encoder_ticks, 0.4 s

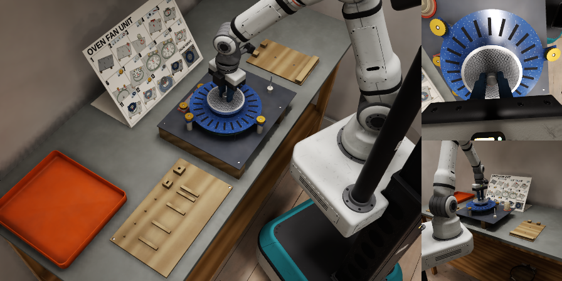R joints -40 19 119 0 42 117, 401 281 156, 0 0 -100, -97 -23 0, 21. Torso joints 493. Base. Camera -401 826 1170, 52 -32 -79, -52 -85 0
1598,2264,3403,2047,2526,3374,21,493,0,0,2048

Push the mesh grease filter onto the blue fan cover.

1597,2277,3408,2047,2507,3375,0,493,0,0,2048
